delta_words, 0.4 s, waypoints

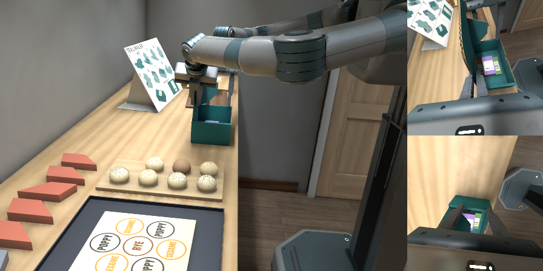R 81 397 1340, -2 98 -21, 100 0 -8, 71. L -9 343 1166, 1 77 64, 99 6 -9, 8. Base. Camera 489, 2 37 93, 100 -5 0

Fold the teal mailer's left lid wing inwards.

R left 1 down 13 tipaway 0 open 1 L right 6 up 30 near 4 tipnear 1 ccw 1 open 37 B500500500
